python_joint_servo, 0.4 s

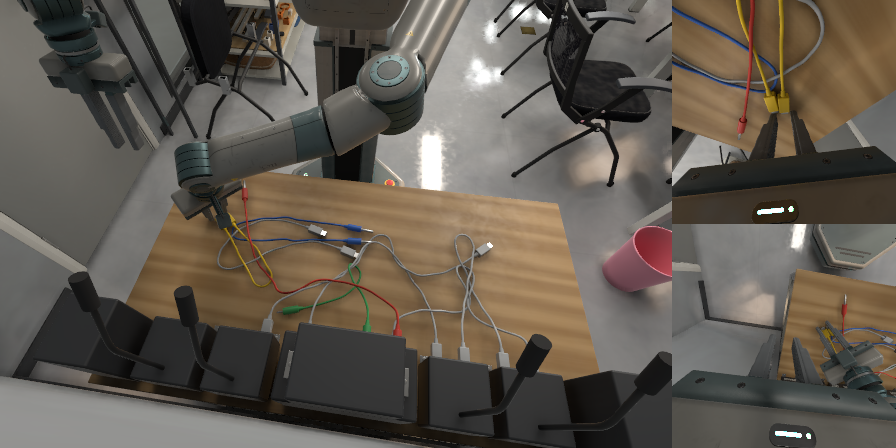R joints 104 74 -106 127 -96 80 -127, 497 -402 204, 17 0 -99, 0 100 0, 30. L joints 76 -13 -101 59 101 -66 -66, 528 -265 21, -24 -26 -93, 73 -69 0, 25. Torso joints 759. Base. Camera 933 81 693, -52 -7 -85, -13 99 0
right.servo_j([1.821, 1.295, -1.843, 2.208, -1.674, 1.398, -2.223])
right.gripper.move(0.030)
left.servo_j([1.320, -0.229, -1.755, 1.023, 1.763, -1.160, -1.144])
left.gripper.move(0.025)
torso.move(0.759)
base.move(0.000, 0.000, 0.000)

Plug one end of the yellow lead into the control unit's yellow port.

left.servo_j([1.323, -0.230, -1.759, 1.028, 1.757, -1.160, -1.136])
left.gripper.move(0.000)
